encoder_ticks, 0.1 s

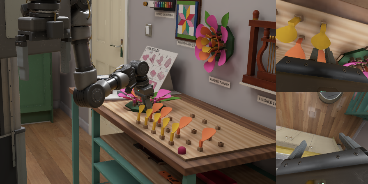R joints 124 36 -118 108 -75 24 159, 505 -278 1260, 0 0 -100, 0 100 0, 110. L joints 8 -2 86 111 -12 -95 -13, 177 630 912, 13 24 -96, -88 47 0, 21. Torso joints 927. Base. Camera 1203 -893 1432, -57 79 -23, 81 59 2
3459,2453,709,3279,1193,2318,3858,110,2136,2030,3029,3306,1908,964,1901,21,927,0,0,2048

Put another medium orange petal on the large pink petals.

3459,2453,709,3279,1193,2318,3858,110,2130,2031,3022,3286,1909,983,1909,22,927,0,0,2048
